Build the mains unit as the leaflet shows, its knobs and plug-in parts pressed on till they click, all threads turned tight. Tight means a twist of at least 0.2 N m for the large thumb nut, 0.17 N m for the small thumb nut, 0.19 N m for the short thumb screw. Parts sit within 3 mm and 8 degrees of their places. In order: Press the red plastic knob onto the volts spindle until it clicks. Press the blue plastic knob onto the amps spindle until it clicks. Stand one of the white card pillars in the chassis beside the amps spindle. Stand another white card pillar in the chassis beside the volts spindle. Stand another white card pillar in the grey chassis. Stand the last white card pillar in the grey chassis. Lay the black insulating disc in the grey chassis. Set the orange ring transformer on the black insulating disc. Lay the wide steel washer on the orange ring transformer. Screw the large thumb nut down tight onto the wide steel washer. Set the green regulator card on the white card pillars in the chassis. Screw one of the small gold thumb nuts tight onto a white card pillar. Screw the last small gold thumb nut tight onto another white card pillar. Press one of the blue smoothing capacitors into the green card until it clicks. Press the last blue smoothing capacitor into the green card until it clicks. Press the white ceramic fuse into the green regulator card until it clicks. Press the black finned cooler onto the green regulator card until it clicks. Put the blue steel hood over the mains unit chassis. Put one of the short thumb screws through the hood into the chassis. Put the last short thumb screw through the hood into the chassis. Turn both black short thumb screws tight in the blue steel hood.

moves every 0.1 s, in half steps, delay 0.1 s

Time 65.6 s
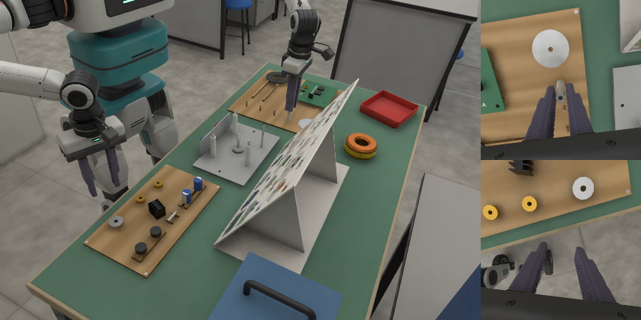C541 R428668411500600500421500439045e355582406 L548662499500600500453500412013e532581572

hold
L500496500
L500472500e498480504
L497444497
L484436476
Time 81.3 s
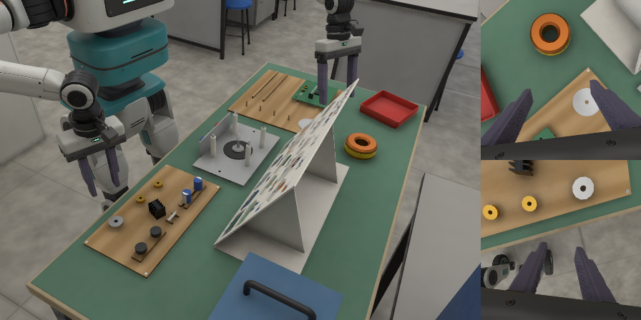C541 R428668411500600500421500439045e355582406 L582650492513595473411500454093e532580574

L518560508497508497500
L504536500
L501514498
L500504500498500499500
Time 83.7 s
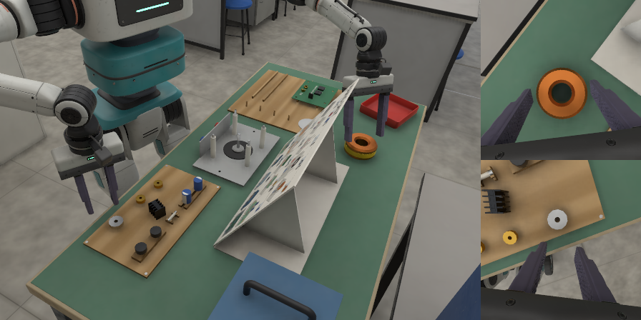C541 R430668397500600500415500447045e357582400 L597662464510594467404500471093e550588549

hold
R501498498 L500504500
R508484492 L500522500
R520472482 L501542498
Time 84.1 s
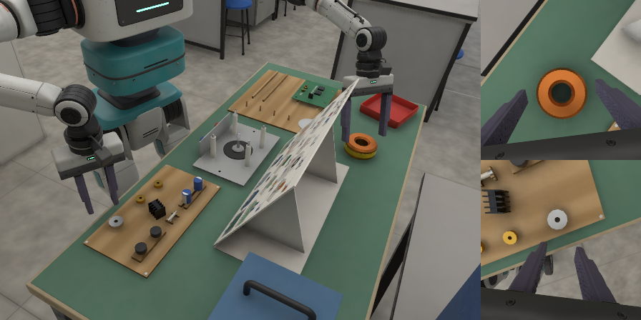C541 R430667397500600500415500447045e358582400 L597663464510594467404500471110e550589549

R537482468 L501550498
R548500457 L503544499
R535516469 L500526500
R515524485 L500508500
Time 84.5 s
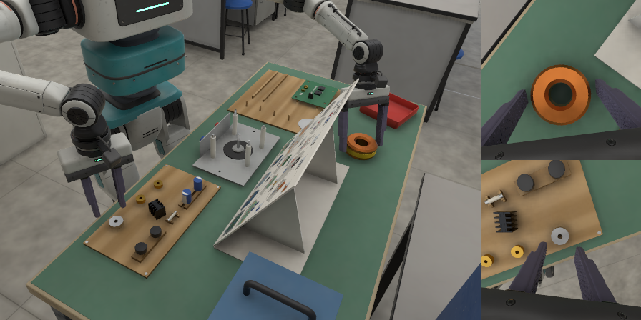C541 R438665390500600500415500447045e366580396 L597673464510594467404500471110e550593547

R502516496
R500506500 L500498500500502500500
hold
hold
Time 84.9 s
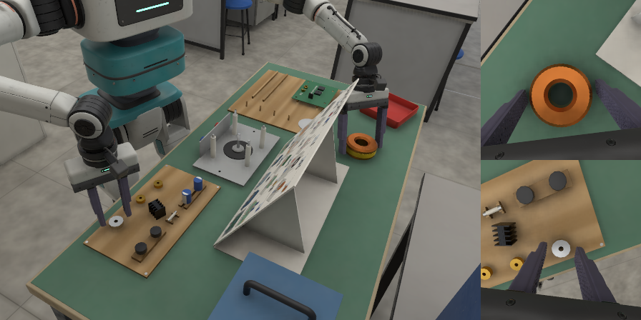C541 R439668389500600500415500447045e367581396 L597673464510594467404500471110e550593547

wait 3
R498498499
hold
R500500500
hold
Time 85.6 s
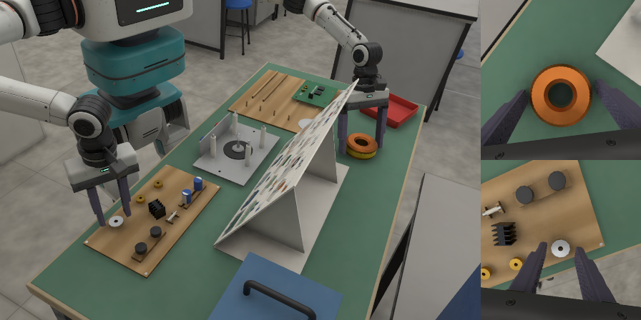C541 R439667389500600500415500447045e367581396 L597673464510594467404500471110e550593547

hold
L500500500500500500460
L500500500500500500460
L500500500500500500460
hold
L500500500500500500460
L500500500500500500490
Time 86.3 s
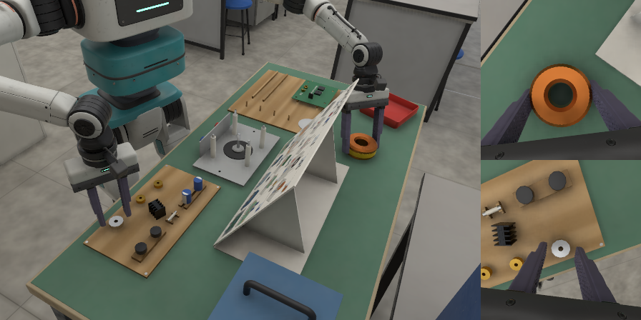C541 R439668389500600500415500447045e367581396 L597673464510594467404500471088e550593547

L500482500500500500490
L500450500500500500490
L496408498498498499500e504454521
Re500496500 L484372506498496499500e504440532
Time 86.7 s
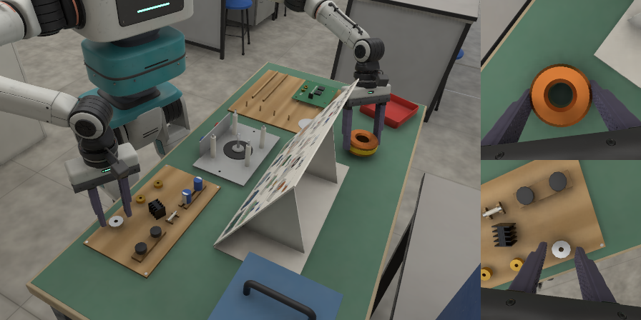C541 R439668389500600500415500447045e367581396 L596664464510594468404500471088e550589549

L458380522498490499500e505442552
Re502496501 L429410535498482499500e500454578
L405452552500478500500e495470585
L395472554497476501500e491480579
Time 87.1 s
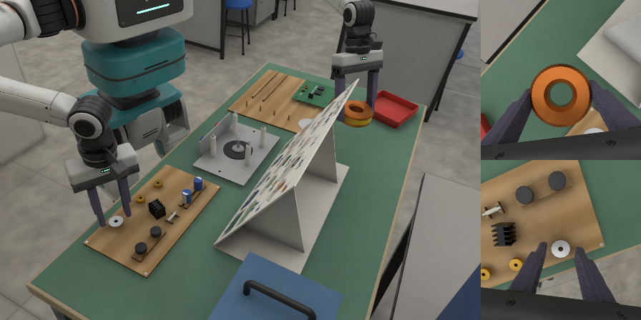C541 R439667389500600500415500447045e367580396 L583646471515594469409501459088e550579564

L387492557499474502500e489494569
L385494554499472502500e488494556
L383494538499472502500
L378494517499472502500
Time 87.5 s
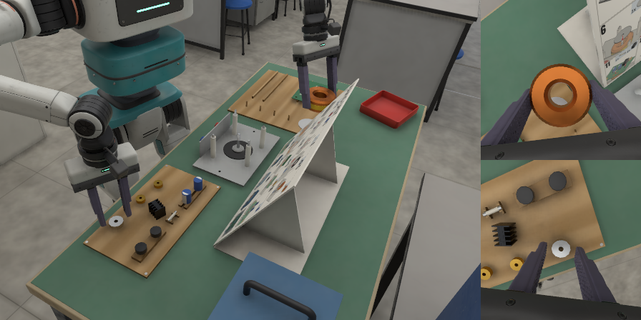C541 R439668389500600500415500447045e367580396 L562645482520594472418501443088e548578575

L380494487500470500500
L386494457500472500500
L392496438499472502500e507478369
L395496430499474502500e494476357
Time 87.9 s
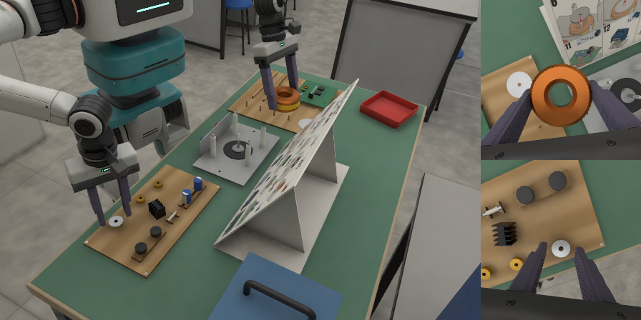C541 R439668389500600500415500447045e367580396 L536645477526594477432501427088e550575565

L400502428500474500500e483490354
L404516430498474499500e468506357
L418544442497478501500e463522381
L441578460497486501500e470538416
